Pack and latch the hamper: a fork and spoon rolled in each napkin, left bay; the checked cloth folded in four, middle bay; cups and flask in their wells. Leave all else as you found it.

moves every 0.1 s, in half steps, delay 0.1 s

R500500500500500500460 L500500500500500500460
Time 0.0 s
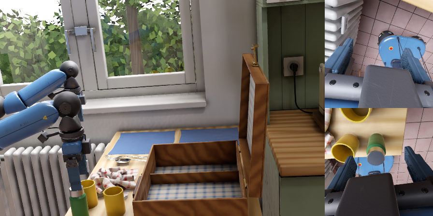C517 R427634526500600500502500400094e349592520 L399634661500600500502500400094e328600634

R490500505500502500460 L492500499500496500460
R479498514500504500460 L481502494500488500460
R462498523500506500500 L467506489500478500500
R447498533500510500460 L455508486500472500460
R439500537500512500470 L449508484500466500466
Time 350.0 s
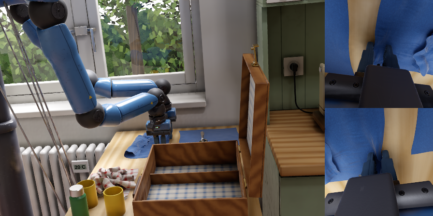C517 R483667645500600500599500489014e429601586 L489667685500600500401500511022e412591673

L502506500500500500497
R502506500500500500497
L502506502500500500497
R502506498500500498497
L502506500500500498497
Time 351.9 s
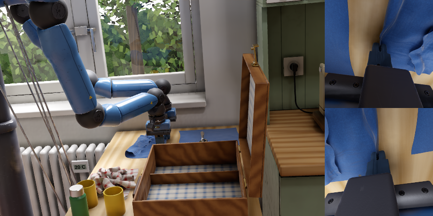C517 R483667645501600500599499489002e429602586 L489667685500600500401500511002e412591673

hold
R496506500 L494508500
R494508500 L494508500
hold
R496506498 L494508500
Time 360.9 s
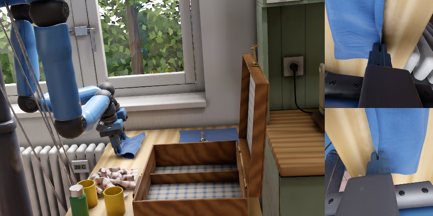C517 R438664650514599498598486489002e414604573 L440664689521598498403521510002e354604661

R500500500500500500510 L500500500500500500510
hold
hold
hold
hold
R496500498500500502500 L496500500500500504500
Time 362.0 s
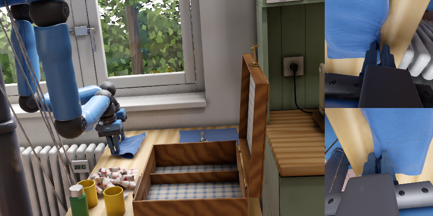C517 R435664651508600500599492490012e414604573 L437665689513599499401513510012e355604662

R488486503501500510500 L488484501501500512500
R496482502501500508500 L496480500501500510500
R500480502 L502480500501500510500
R502480504500500502500 L504480500
R504486502 L502486500500500504500
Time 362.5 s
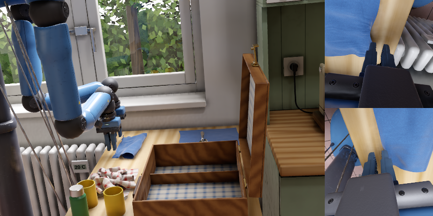C517 R432660651501600500599499490012e415604573 L434660690502600500401502510012e358604663

R502490502 L502490500
hold
R500498500
hold
hold
R508494501500500502540 L510496497502500500540
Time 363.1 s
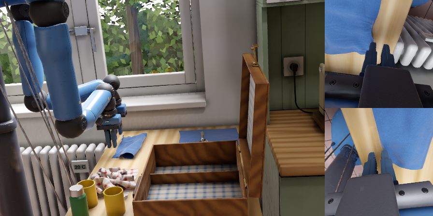C517 R433658652500600500599500490012e415604574 L435658690500600500400500510012e359604664

R518488500502500504540 L520490494502502500540
R530484501504502504540 L531488491504502500540
R538486503506502505540 L541490489506500500540
R543492504507500507540 L547494486506500500540
R540498503507500507536 L547498486506500500535
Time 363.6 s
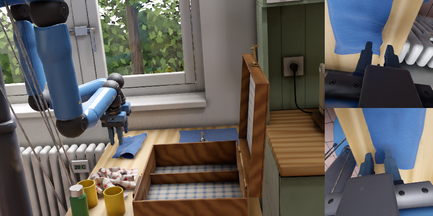C517 R439655652497600503599504489030e416604575 L441656688500600503401500511033e364604665

R538500503507500507500 L547500486506500500500
R539502505507500507500 L545502486504500500500
R535510505505500508500 L541510489504500498500
R530520501 L535520491
R518532500 L522532494
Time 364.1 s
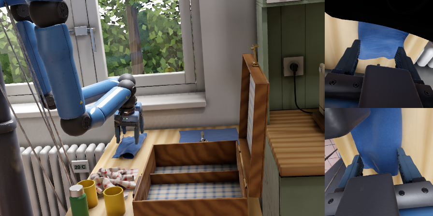C517 R450656653489599509599512490066e418604578 L454657684501600509401500511068e375604667

R506538501 L508540497500500500500
R502532500502502500500 L500534500
R500522500 L500522500
L500510500
R500502500
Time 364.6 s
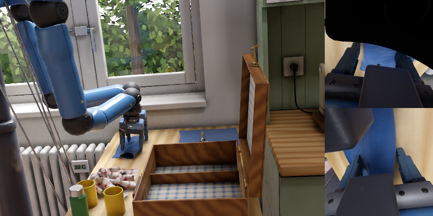C517 R452664653488599510599513489066e419604578 L457665684501600509401500511068e377604667

hold
hold
R500500500500500500496 L498500500500500500496
hold
L500500500
hold
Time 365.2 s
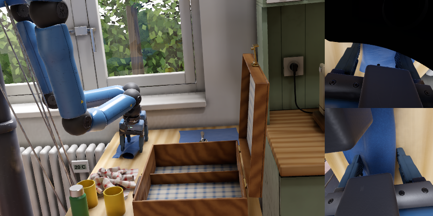C517 R452665653488599510599513489066e419604578 L457666684501600509401500511068e377604667

R500500500500500500496
L500500500500500500496
R498498500500500500496
L500498500500500500496
R500500498500500500496
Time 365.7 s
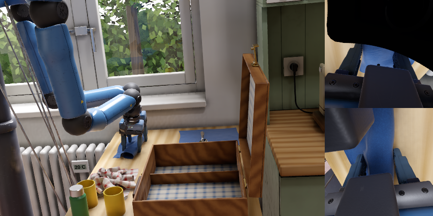C517 R452665654488599510599513489054e419604578 L457666684501600509401500511056e377604667

L500500500500500500496
R500500500500500500496
L500500498500500500496
R500500500500500500496
L498498500500500500496
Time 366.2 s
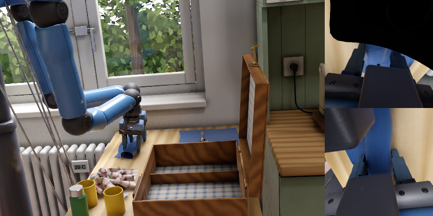C517 R452665653488599510599513489043e419604578 L457666683501600509401500511048e377604667

R500500500500500500496
L500500500500500500496
R500500500500500500496
L500500500500500500496
hold
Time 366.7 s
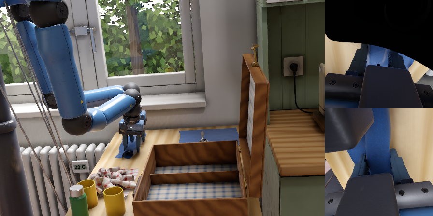C517 R452665653488599510599513489042e419604578 L457666683501600509401500511037e377604667

L500500500500500500496
hold
L500500500500500500496
hold
L500500500500500500496
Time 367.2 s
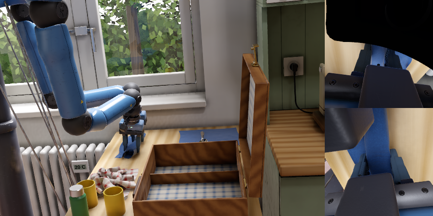C517 R452665653488599510599513489042e419604578 L457666683501600509401500511029e377604667

hold
L500500500500500500496
hold
hold
hold
L498500500500500500496
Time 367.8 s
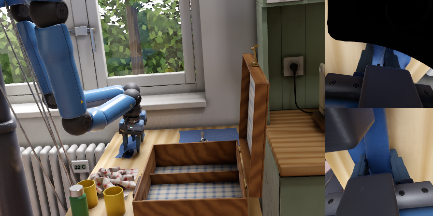C517 R452665653488599510599513489042e419604578 L457666683501600509401500511024e377604667

hold
L500500500500500500506
hold
hold
L500502500500500500506
